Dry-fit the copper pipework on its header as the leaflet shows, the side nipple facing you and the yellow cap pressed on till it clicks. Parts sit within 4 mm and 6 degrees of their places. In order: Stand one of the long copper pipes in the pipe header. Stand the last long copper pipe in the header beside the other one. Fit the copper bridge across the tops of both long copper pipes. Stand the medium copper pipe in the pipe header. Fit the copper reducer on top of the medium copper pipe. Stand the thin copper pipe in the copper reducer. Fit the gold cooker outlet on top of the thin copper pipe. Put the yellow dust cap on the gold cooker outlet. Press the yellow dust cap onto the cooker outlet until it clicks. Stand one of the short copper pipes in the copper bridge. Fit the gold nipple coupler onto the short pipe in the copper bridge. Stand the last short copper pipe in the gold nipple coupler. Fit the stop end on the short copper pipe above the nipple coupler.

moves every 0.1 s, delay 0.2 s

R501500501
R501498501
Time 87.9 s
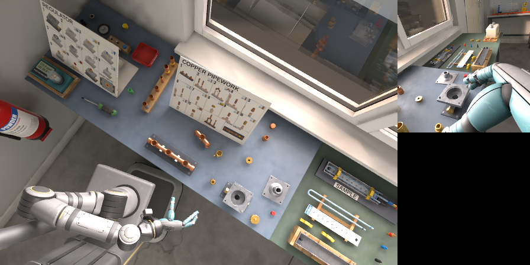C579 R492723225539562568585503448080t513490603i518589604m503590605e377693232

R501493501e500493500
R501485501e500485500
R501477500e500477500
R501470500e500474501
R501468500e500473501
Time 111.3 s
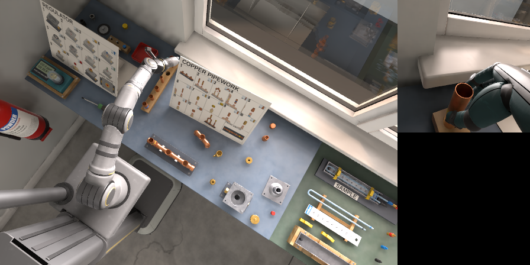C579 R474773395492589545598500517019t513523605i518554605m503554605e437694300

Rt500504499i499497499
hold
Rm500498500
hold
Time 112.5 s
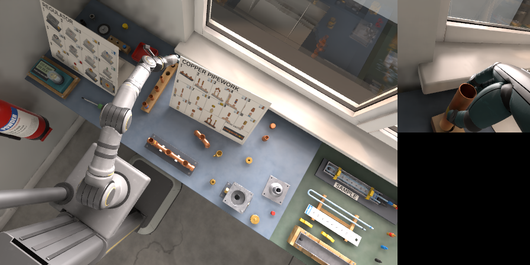C579 R473767394492589545598500517017t513524604i517554605m503553605e437689299

R466466470
R461465465
R458466463t500505499i500496500m500498499
R457468462
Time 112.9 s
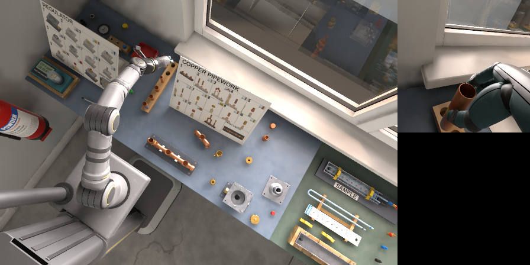C579 R464757387491588546598500518017t513524604i517554605m503553605e431676295

R457470462499501500500
R458474463t500506499
R461478466
R468483473
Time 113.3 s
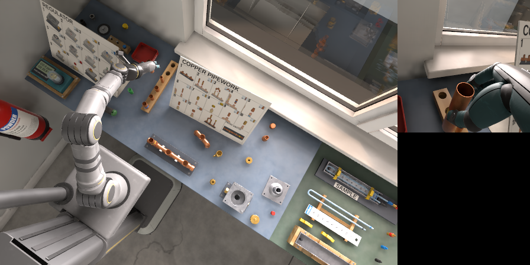C579 R450747375492588546599500517016t513524604i517554606m503553605e424661285

R476488481499500500500
R486493489t500505499i500497499
R494496495499500500500t500504499
hold
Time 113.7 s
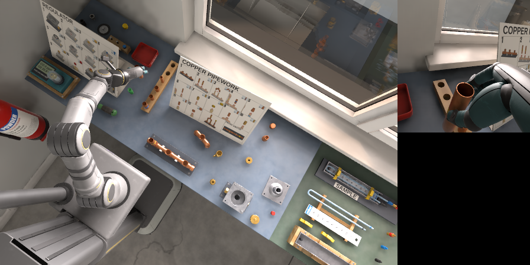C579 R439741366492589546599500517016t513525604i518554606m503553605e419654276

R500499499
Ri500498499
hold
B500498500
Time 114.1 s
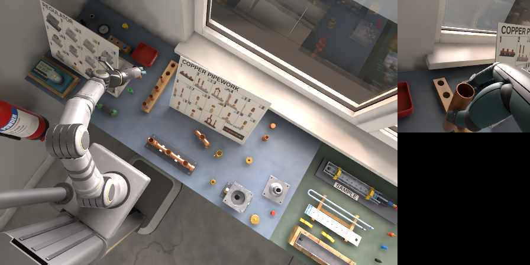C579 R438741365492589545599500517016t513524604i518554606m503553605e419653275

B499491500
B498480500
B497469501
B496460501
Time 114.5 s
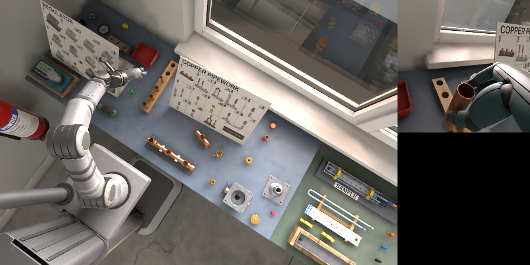C579 R440741364492589545599500517016t513524604i518554605m503553605e420653274

B495452501
B494445501
B494439501
B493435502
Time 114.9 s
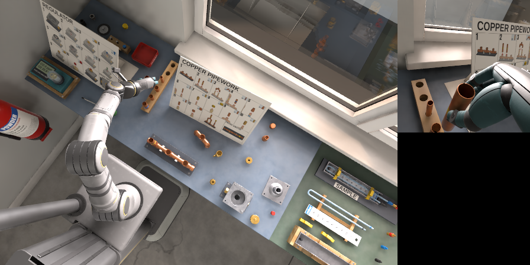C579 R457741350492589545599500517016t513524604i518554605m503553605e438653260

B493433502
B493433502
B493434501
B493436501
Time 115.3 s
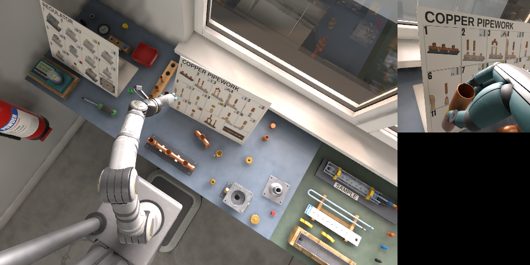C579 R476741334492589545598500518016t513524604i518554605m503553605e454653246

B494440501
B495446502
B496454501
B496463501
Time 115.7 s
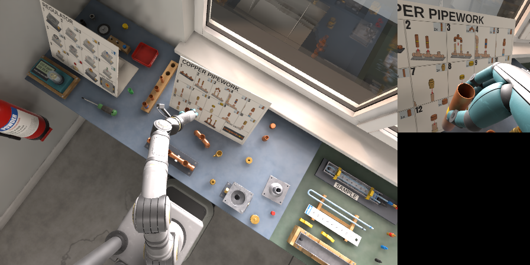C579 R497741318491589545598500518016t513524604i518554605m503553605e476653229

B497472501
B498482500
B499492500
hold
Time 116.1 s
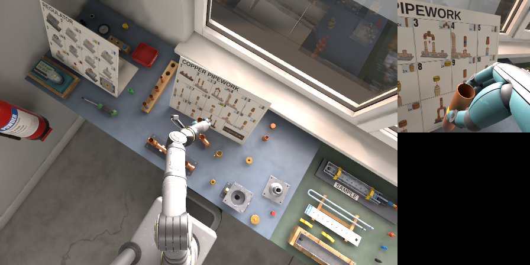C579 R508741308491589545598501518016t513524604i518554605m503553605e489653218

hold
hold
hold
R494502494
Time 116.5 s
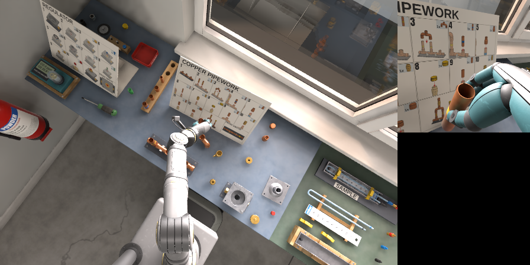C579 R508741308491589545598500518016t513524604i518554605m503553605e490653217

R486505488
R474509480
R465513473
R457516467
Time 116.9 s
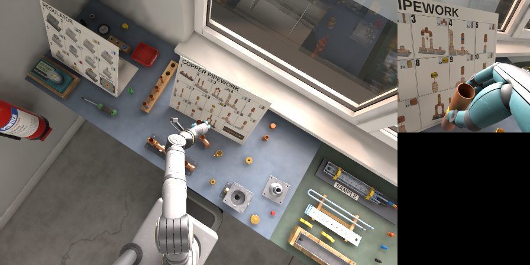C579 R504742305491589545598500518016t513524604i518554605m503553605e489653216

R453517463
R451518461
R451518461
R453517463
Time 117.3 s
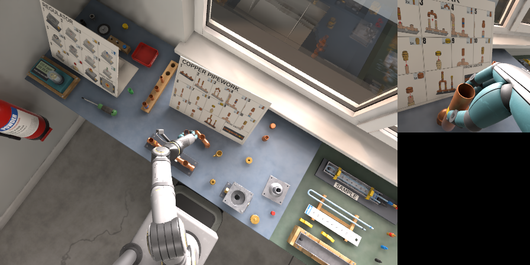C579 R491747295491589545598500518016t513524604i518554605m503553605e485651214

R458516466
R466513473
R476509480
R486505488
